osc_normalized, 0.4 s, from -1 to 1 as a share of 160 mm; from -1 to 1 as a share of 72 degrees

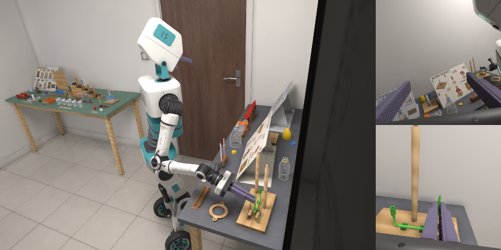R 252 -717 116, 63 -70 -34, -74 -67 1, 4. L 290 254 515, 44 -89 -10, -89 -43 -12, 128. Base. Camera -243 -1466 987, 25 85 -47, 94 -33 -9

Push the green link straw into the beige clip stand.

[-0.004, 0.003, -0.092, 0.000, 0.000, 0.000, 1.00, 0.000, 0.000, 0.000, 0.000, 0.000, 0.000, -1.00, 0.000, 0.000, 0.000]
